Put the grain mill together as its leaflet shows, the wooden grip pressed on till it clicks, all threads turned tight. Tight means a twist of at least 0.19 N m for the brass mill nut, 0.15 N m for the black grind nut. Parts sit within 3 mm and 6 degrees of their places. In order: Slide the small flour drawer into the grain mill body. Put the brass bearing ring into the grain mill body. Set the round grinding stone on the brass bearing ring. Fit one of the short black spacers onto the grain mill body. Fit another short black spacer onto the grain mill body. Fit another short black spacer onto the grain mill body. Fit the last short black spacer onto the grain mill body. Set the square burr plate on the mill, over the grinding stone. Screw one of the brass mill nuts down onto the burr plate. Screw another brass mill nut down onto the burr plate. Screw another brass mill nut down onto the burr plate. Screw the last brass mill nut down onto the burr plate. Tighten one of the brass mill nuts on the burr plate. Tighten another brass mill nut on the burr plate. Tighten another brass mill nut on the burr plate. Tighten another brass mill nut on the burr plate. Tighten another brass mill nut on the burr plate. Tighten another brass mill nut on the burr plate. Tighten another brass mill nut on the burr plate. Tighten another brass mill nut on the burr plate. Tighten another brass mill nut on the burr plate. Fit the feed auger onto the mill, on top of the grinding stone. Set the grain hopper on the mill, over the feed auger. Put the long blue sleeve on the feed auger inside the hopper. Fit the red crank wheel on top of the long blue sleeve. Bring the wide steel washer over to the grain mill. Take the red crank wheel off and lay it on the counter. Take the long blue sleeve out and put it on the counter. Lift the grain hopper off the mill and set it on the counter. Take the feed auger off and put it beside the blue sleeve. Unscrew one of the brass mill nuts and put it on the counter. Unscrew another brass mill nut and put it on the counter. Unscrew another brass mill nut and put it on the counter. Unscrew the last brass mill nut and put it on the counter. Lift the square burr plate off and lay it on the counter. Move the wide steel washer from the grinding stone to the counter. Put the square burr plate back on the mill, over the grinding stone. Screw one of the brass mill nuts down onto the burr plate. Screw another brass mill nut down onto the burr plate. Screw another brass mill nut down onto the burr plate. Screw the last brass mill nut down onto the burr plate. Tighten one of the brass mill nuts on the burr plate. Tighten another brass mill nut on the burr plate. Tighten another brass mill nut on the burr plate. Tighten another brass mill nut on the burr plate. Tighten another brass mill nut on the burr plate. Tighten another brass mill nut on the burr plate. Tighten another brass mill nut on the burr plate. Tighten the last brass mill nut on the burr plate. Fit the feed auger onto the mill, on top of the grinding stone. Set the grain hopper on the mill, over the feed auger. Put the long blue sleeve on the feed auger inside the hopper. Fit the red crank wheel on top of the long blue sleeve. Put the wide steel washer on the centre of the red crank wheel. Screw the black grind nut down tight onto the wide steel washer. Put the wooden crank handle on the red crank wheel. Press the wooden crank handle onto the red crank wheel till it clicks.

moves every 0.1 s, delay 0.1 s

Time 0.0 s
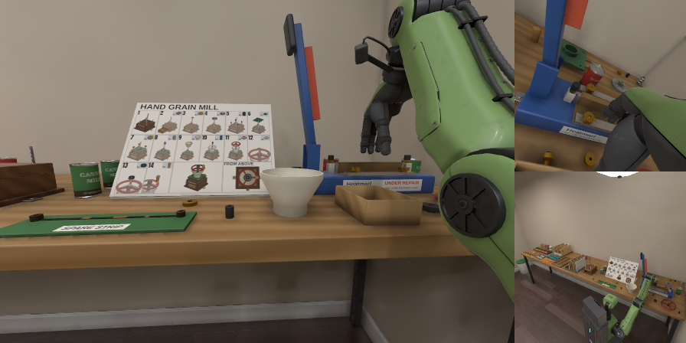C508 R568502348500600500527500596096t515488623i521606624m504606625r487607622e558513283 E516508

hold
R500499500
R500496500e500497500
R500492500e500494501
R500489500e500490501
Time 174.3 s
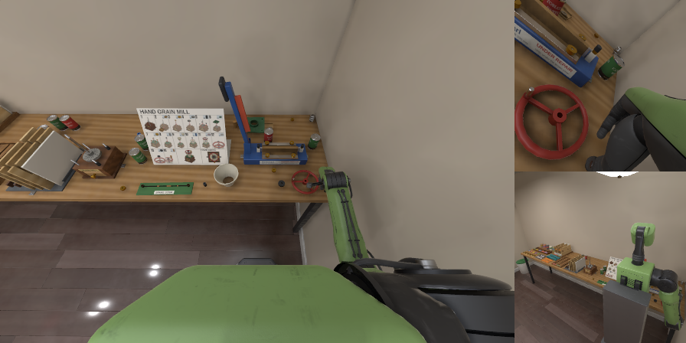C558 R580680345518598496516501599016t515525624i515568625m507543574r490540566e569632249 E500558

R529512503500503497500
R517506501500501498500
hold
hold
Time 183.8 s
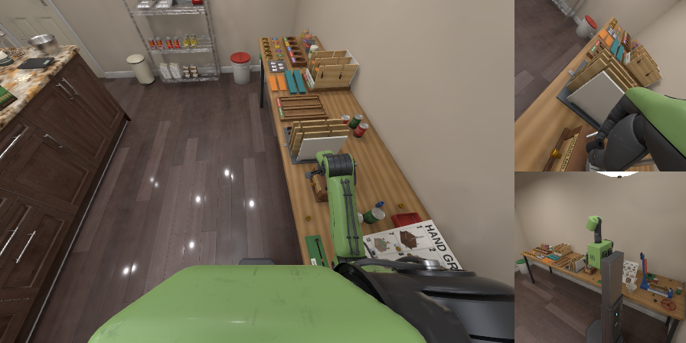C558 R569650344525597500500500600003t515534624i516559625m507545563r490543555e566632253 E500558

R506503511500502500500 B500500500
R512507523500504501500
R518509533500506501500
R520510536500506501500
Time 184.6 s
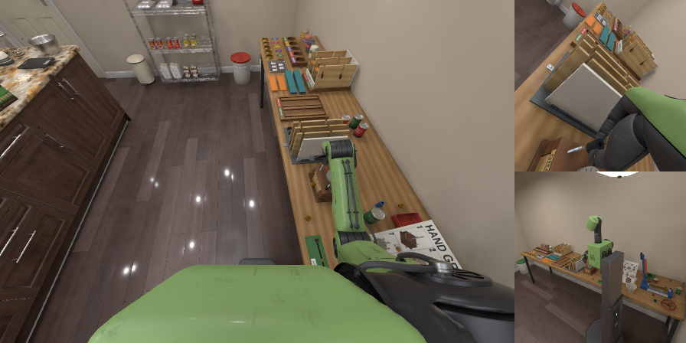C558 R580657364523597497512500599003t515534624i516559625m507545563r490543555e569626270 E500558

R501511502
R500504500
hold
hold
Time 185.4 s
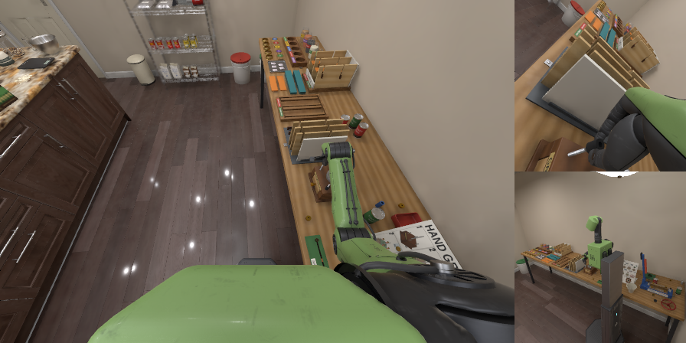C558 R581662365522597498512500599003t515534624i516559625m507545563r490543555e568626269 E500558

R500508500
R500508500
hold
R499502500
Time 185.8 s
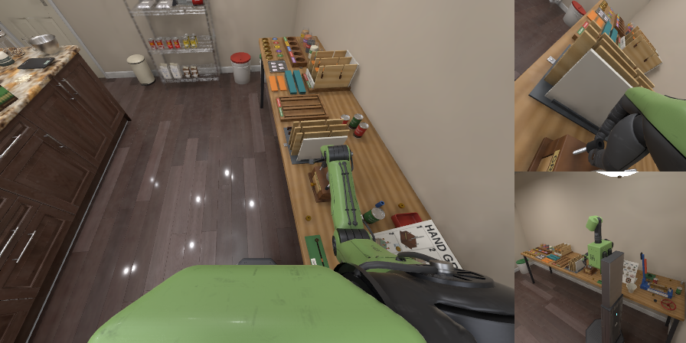C558 R581666365522597498511500599003t515534624i516559625m507545563r490543555e568627269 E500558

hold
hold
R500510500500499500500
R500519500
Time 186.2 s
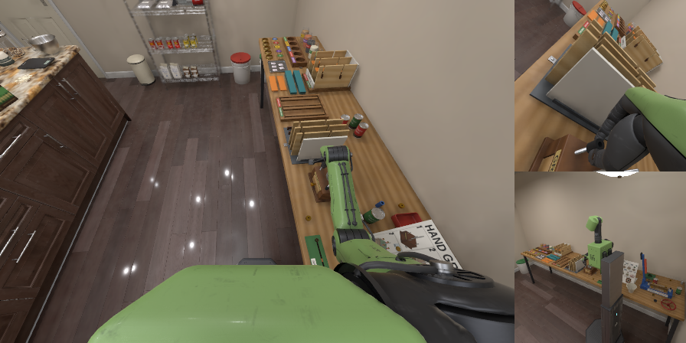C558 R581667365522597498511500599003t515534624i516559625m507545563r490543555e568627269 E500558

R500522499500498500500t503508498i501492498
R500519499
R499512499t502508498
R499504500i501491497
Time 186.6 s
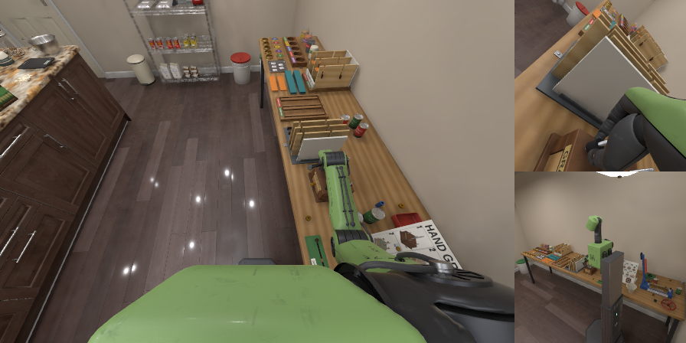C558 R581675365522597498508500600003t517534624i516560625m507545563r490543555e567627268 E500558

hold
hold
Rt500504499i500495499
R500499500t500501500i500501500
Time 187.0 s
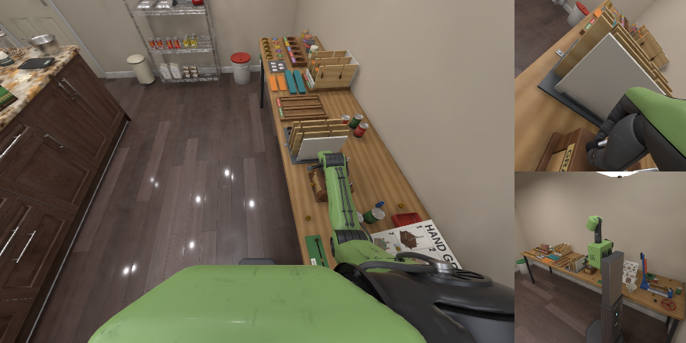C558 R581676365522597498508500600003t516534624i516560625m507545563r490543555e567627268 E500558

R500497499t500499500i500502500
R500494500t501497500i500503500
R500484500500501500500t501496500i500503500
R500471500500502500500t500495500i500505500m500500502r500499503
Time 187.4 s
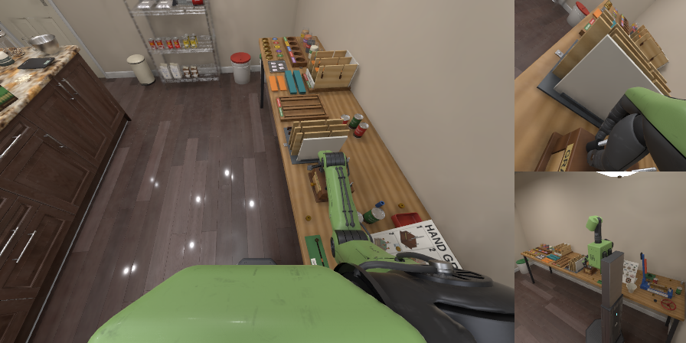C558 R581674365522597498509500600007t517532624i516563626m507545563r490543555e567627268 E500558

R500458499500503500500t499496500m500497504r500499505
R497454496500504500500m499499509r500499505
R488475485500502502500t499498500m499499507r500499505
R479504473500500503500t499499500m500501505r500499505
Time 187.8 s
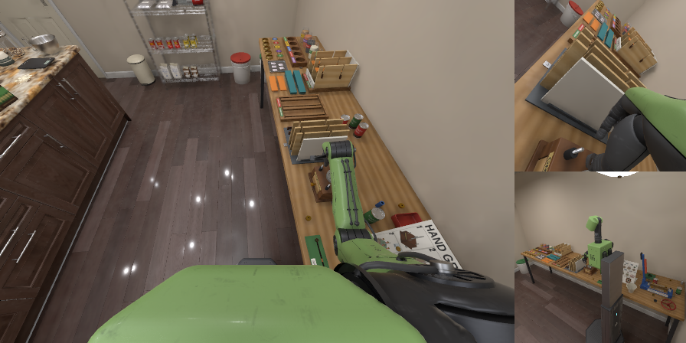C558 R580657363522598498513499599013t516527624i516567626m506543569r490542560e569626269 E500558

R475525465500498504500r500499505
R476531464501498505500m500500502r500499503
R476532462501498505500m500500502
R476530461500498505500
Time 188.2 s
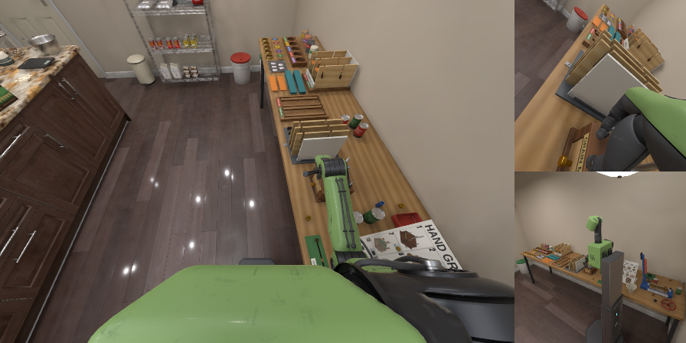C558 R570667349516599499511499599014t515527624i516568626m506543573r490540566e566631256 E500558

R476527460500499506500m500501501
R476525459500500506500
R477522456500500506500
R477519455501500506500
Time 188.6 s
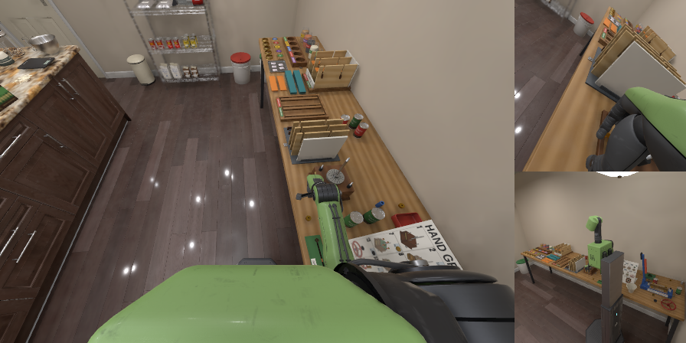C558 R560678332508600499510500600014t515527624i516568626m507544574r490540566e561634237 E500558

R480515458501500506500
R483511464500501505500
R490506479
R495502493500500501500
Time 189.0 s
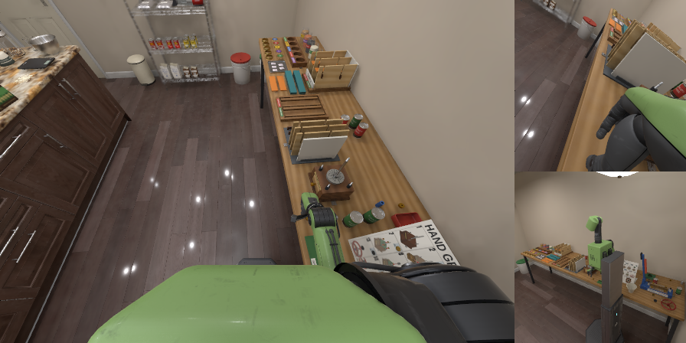C558 R553684315500600500510500599014t515527624i516568626m507544574r490540566e557633219 E500558

hold
hold
B499500499
B494500493
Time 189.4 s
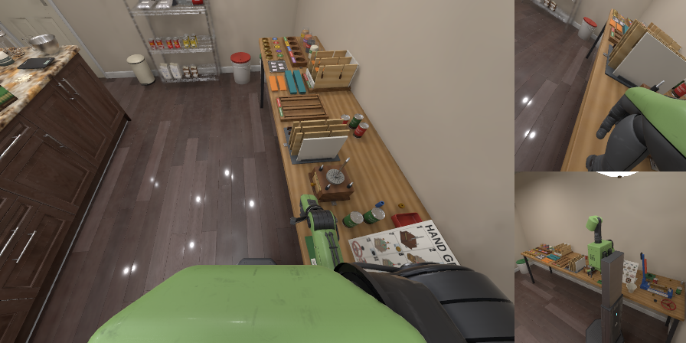C558 R552684314500600500510500599014t515527624i516568626m507544574r490540566e556633217 E500558

B485500481
R501500498 B474501467
B463501454
B455502444
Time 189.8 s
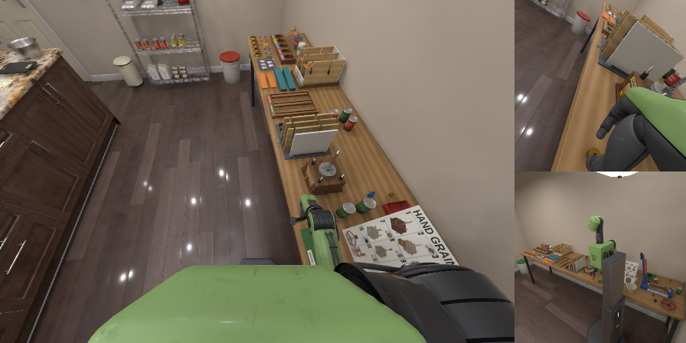C558 R552685314500600500510500599014t515527624i516568626m507544574r490540566e556632216 E500558

R500498497 B448503435
B443504428
B440504425
R500500499 B440504424
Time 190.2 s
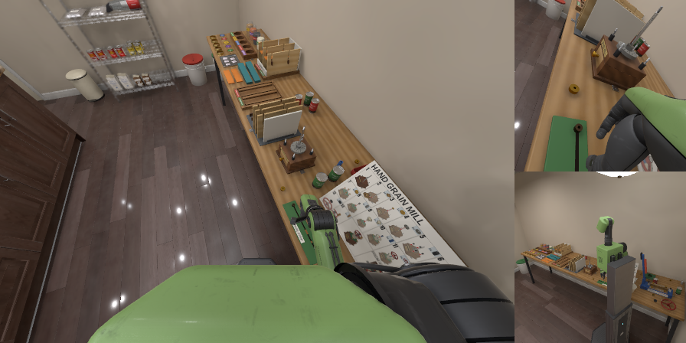C558 R552684314500600500510500599014t515527624i516568626m507544574r490540566e556632221 E500558

B442504426
B446504431
B452503439
R499500502 B459502449
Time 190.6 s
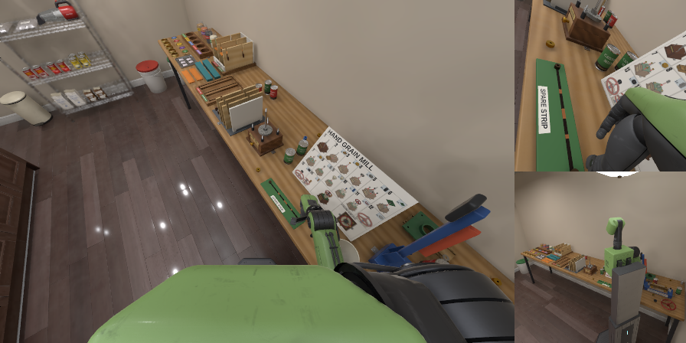C558 R552684315500600500510500599014t515527624i516568626m507544574r490540566e556633222 E500558

B468501461
B479501473
B491501487
R499501504
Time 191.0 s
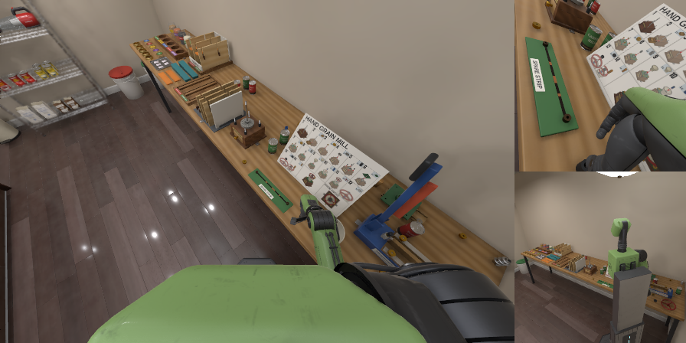C558 R552684315500600501510499599014t515527624i516568626m507544574r490540566e556633219 E500558

R499501504
hold
hold
hold
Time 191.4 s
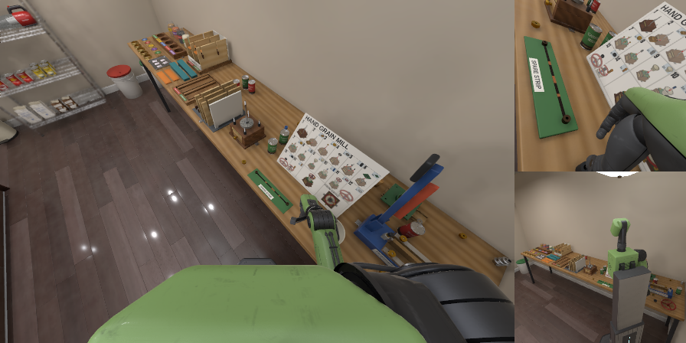C558 R552684314500600500510500599014t515527624i516568626m507544574r490540566e556633216 E500558

hold
hold
hold
hold
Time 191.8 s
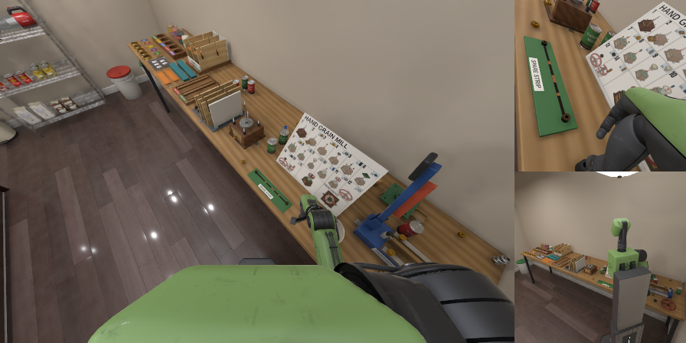C558 R552684315500600500510500599014t515527624i516568626m507544574r490540566e556633217 E500558

hold
R504514495t500499500i500501500
R507528491500501500500
R506531492
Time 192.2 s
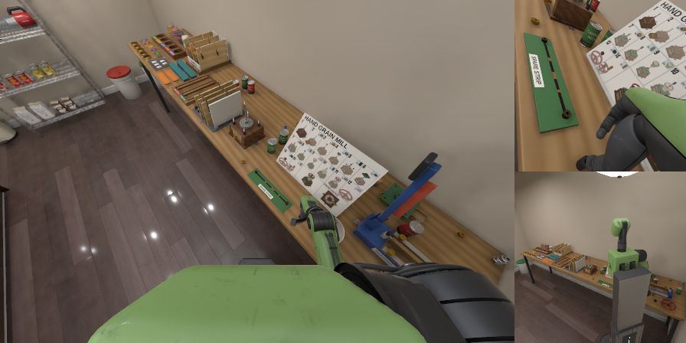C558 R553688313500600500510500599015t515526624i516568626m507544574r490540566e557632217 E500558

R503524496
R500514499
hold
hold
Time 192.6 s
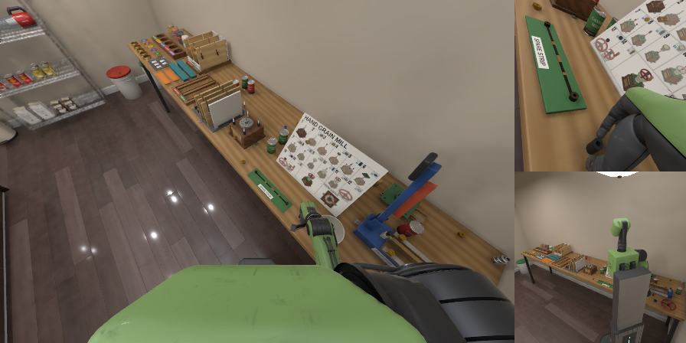C558 R554697312500600500511500599015t515526624i516569626m507544574r490540566e557632216 E500558

hold
Rt500504500i500495500
Rt500505500
Ri500494500
Rt500504500i500494500
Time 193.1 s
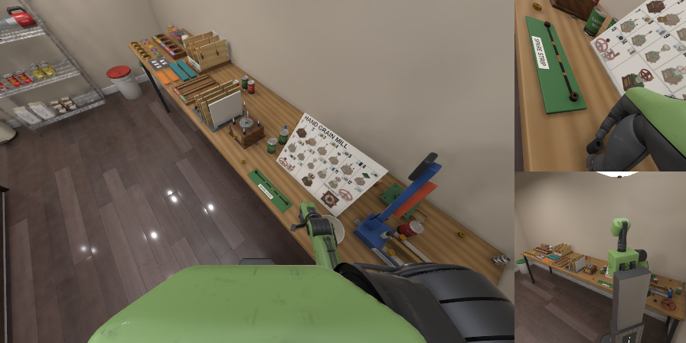C558 R554697312500600500511500599011t515529624i516565626m507544574r490540566e557632216 E500558

Rt500504500i500494500
Ri500494500
Rt499501500i500497499
Rt500505498i501493497m500500499r500500499
